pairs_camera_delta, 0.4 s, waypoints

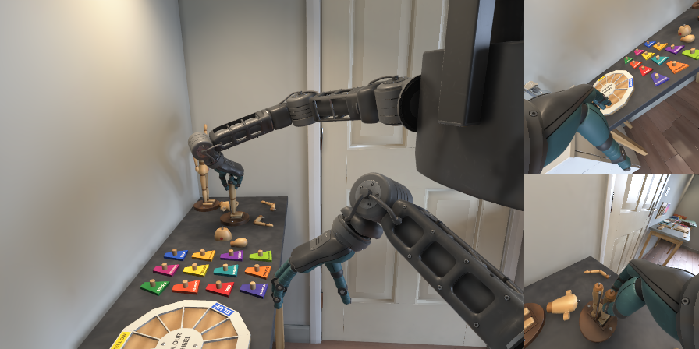R -111 44 1223, -7 79 61, 96 -10 25, 7, tips 16 32 125, 16 63 125, 7 45 62, -10 43 56. L 91 219 611, 5 95 31, 99 0 -16, 96, tips 15 12 123, 21 -106 124, 4 -106 125, -13 -107 122. Camera 524, -5 -96 -28

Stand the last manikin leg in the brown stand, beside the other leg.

R: position x=+0 y=+7 z=+0 rotation rx=+0.2 ry=-0.7 rz=-0.9 grip=-7 thumb thumb_x=+0 thumb_y=+12 thumb_z=-3 index index_x=+1 index_y=-12 index_z=-4 middle middle_x=+0 middle_y=+0 middle_z=+0 ring ring_x=+0 ring_y=+0 ring_z=+0 | L: position x=+0 y=+0 z=+0
